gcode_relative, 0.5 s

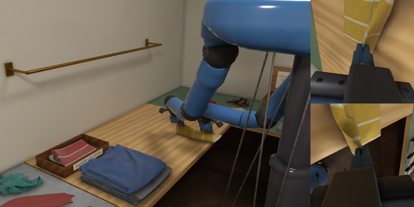R 562 -43 80, 40 -47 -79, 51 -60 61, 2. L 700 75 80, 40 -47 -79, -51 60 -61, 2. Base. Camera -786 715 769, 90 -29 -33, -30 -95 2

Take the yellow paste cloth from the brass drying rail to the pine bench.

T1 G91 G1 X-42.4 Y45.0 Z-42.3 A0.2 B0.2 C0.0 S0.0
T2 G91 G1 X-41.2 Y44.7 Z-41.7 A0.7 B0.6 C-0.5 S0.0
